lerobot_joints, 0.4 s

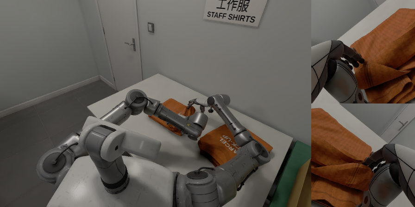R joints 47 55 -32 89 89 -59 -25, 742 -285 48, 14 18 -97, 58 78 23, 96, tips 9 -6 134, 25 107 136, 7 107 135, -12 108 132. L joints 104 -3 -96 81 81 -110 155, 573 -160 47, 13 18 -98, -58 -78 -22, 96, tips 9 6 133, 25 -107 135, 7 -107 135, -12 -107 132. Torso joints 593. Base. Camera -114 -145 792, 77 13 -63, 16 -99 -2
{"right_j1.pos": 47.5, "right_j2.pos": 55.2, "right_j3.pos": -31.7, "right_j4.pos": 89.2, "right_j5.pos": 89.2, "right_j6.pos": -58.6, "right_j7.pos": -25.1, "right_grip.pos": 93, "right_thumb_x.pos": 9.4, "right_thumb_y.pos": -5.7, "right_thumb_z.pos": 133.5, "right_index_x.pos": 24.9, "right_index_y.pos": 106.6, "right_index_z.pos": 135.7, "right_middle_x.pos": 6.7, "right_middle_y.pos": 107.2, "right_middle_z.pos": 135.3, "right_ring_x.pos": -11.6, "right_ring_y.pos": 107.5, "right_ring_z.pos": 131.5, "left_j1.pos": 104.3, "left_j2.pos": -2.7, "left_j3.pos": -96.0, "left_j4.pos": 81.1, "left_j5.pos": 80.7, "left_j6.pos": -109.8, "left_j7.pos": 154.7, "left_grip.pos": 93, "left_thumb_x.pos": 9.4, "left_thumb_y.pos": 5.6, "left_thumb_z.pos": 133.5, "left_index_x.pos": 24.9, "left_index_y.pos": -107.0, "left_index_z.pos": 135.1, "left_middle_x.pos": 6.5, "left_middle_y.pos": -106.6, "left_middle_z.pos": 135.2, "left_ring_x.pos": -11.6, "left_ring_y.pos": -107.0, "left_ring_z.pos": 131.6, "t1.pos": 592.7, "forward.pos": 0.0, "left.pos": 0.0, "turn_left.pos": 0.0}

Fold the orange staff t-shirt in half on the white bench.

{"right_j1.pos": 50.7, "right_j2.pos": 55.1, "right_j3.pos": -34.4, "right_j4.pos": 88.1, "right_j5.pos": 87.5, "right_j6.pos": -62.6, "right_j7.pos": -22.7, "right_grip.pos": 93, "right_thumb_x.pos": 9.0, "right_thumb_y.pos": -5.7, "right_thumb_z.pos": 133.5, "right_index_x.pos": 24.8, "right_index_y.pos": 107.6, "right_index_z.pos": 135.4, "right_middle_x.pos": 6.7, "right_middle_y.pos": 107.7, "right_middle_z.pos": 135.1, "right_ring_x.pos": -11.7, "right_ring_y.pos": 107.9, "right_ring_z.pos": 131.4, "left_j1.pos": 106.0, "left_j2.pos": -0.1, "left_j3.pos": -95.9, "left_j4.pos": 83.2, "left_j5.pos": 84.1, "left_j6.pos": -104.9, "left_j7.pos": 154.7, "left_grip.pos": 93, "left_thumb_x.pos": 8.9, "left_thumb_y.pos": 5.7, "left_thumb_z.pos": 133.2, "left_index_x.pos": 24.8, "left_index_y.pos": -107.7, "left_index_z.pos": 134.8, "left_middle_x.pos": 6.4, "left_middle_y.pos": -107.3, "left_middle_z.pos": 135.0, "left_ring_x.pos": -11.6, "left_ring_y.pos": -107.6, "left_ring_z.pos": 131.3, "t1.pos": 591.3, "forward.pos": 0.1, "left.pos": 0.1, "turn_left.pos": 0.0}
